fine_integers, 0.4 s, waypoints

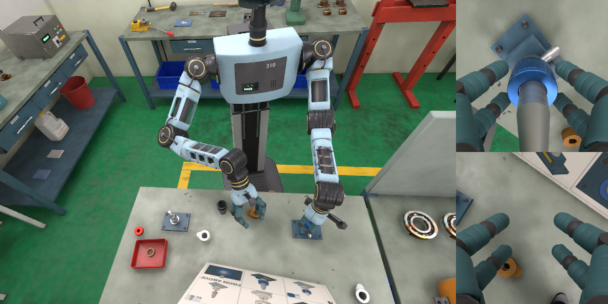R 583 -123 161, 52 17 -84, 31 -95 0, 41, tips 19 -29 131, 19 29 131, -19 29 131, -19 -29 131. L 605 96 91, 1 0 -100, 60 -80 1, 43, tips 19 29 131, 19 -30 131, -19 -30 131, -19 30 131. Base. Camera 870 -186 923, -61 2 -79, 13 99 -7
58299,-12335,16141,-28964,-4644,-8569,4140,1857,-2901,13107,1857,2859,13108,-1857,2911,13081,-1857,-2943,13075,60458,9586,9074,29775,9895,140,4313,1886,2949,13113,1857,-2984,13077,-1857,-2999,13089,-1857,2964,13090,0,0,0

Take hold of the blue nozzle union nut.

58295,-12332,16141,-28964,-4646,-8568,4161,1857,-2941,13126,1857,2893,13113,-1857,2991,13078,-1857,-2896,13071,60439,9563,9076,27165,15796,226,2944,1887,2103,13116,1857,-2299,13082,-1857,-2209,13094,-1857,2173,13094,-19,-2,0
